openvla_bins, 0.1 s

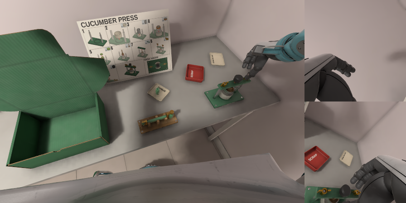R 337 -110 458, 1 52 85, 30 -82 49, 40, tips 15 20 125, 21 74 126, 4 74 125. L -124 -399 197, 5 10 99, -11 99 -10, 96, tips 15 12 123, 21 -106 124, 4 -106 125. Base. Camera 561, 0 -52 -85

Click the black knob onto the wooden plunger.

done
